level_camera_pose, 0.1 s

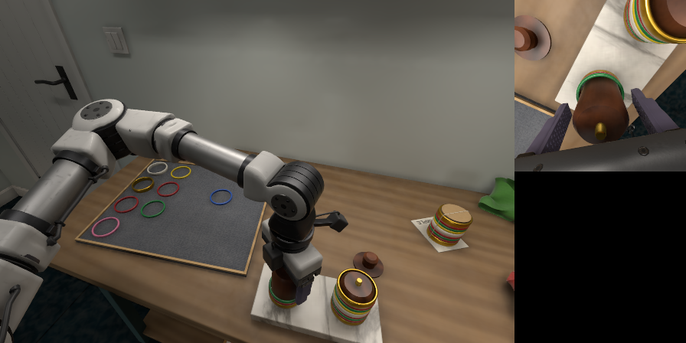R 48 458 267, 0 100 1, 49 1 -87, 79. Base. Camera 538, -1 60 80, 100 2 0
R512614317500600501549501413079 B500500500

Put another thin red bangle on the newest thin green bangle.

R511603318500600501549501413079
